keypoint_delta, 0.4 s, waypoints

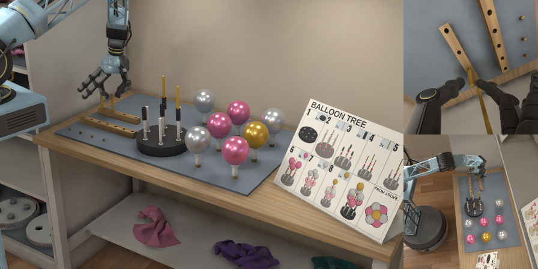R -364 794 2065, -16 98 8, -88 -10 -47, 24, tips 0 -25 176, 30 124 157, 0 22 178, -30 125 157. Camera 910, 0 43 90, 100 0 0

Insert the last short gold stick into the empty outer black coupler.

R499503500488499494514502508t500508500i500500500m500492500r500500500
